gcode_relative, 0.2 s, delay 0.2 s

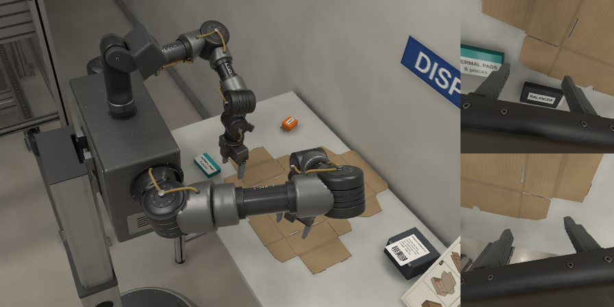R 467 -202 1021, -2 4 -100, 47 -88 -5, 82. L 428 134 966, 1 -3 -100, 18 -98 3, 83. Base. Camera -131 -946 2260, 32 63 -71, 91 -42 4

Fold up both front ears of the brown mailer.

T1 G91 G1 X-2.1 Y-0.3 Z-32.5 A0.6 B0.2 C-8.7 S81.9
T2 G91 G1 X3.8 Y-0.1 Z-11.3 A-0.5 B0.2 C-2.3 S80.0
